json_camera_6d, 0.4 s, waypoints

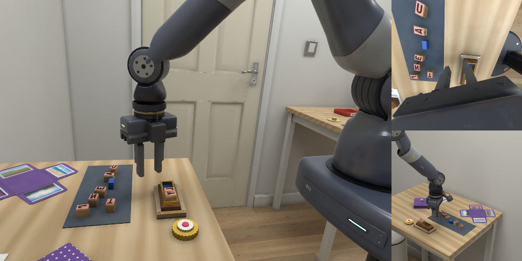R -104 85 568, -6 95 30, 82 -13 56, 32. Camera 322, 6 -95 -30
{"arm": {"position": [-0.104, 0.085, 0.568], "rotation": [-0.572, -0.274, 0.773, 0.818, -0.127, 0.560], "gripper": 0.032}}

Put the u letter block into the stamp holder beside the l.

{"arm": {"position": [-0.187, 0.064, 0.635], "rotation": [-0.963, -0.126, 0.237, 0.263, -0.269, 0.927], "gripper": 0.032}}
